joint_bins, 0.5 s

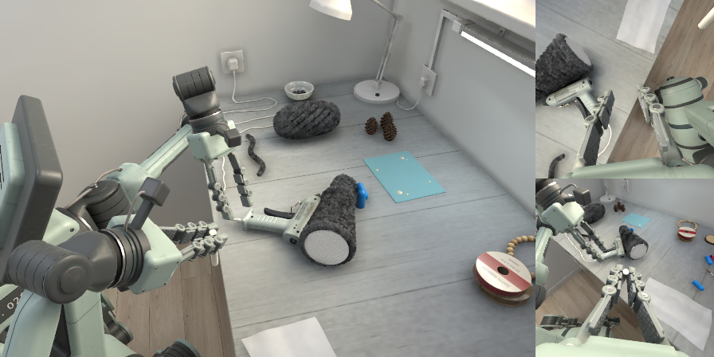R joints 92 10 -46 106 -86 78 29, 392 189 286, 4 82 -57, 95 -20 -23, 9. L joints 103 98 -47 131 -58 108 36, 310 350 182, 38 -15 -91, -14 -99 10, 43. Torso joints 171. Camera 687 -90 718, -43 64 -64, 84 53 -4

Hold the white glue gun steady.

127 128 128 128 128 128 128 0 63 180 126 117 103 124 115 94 129
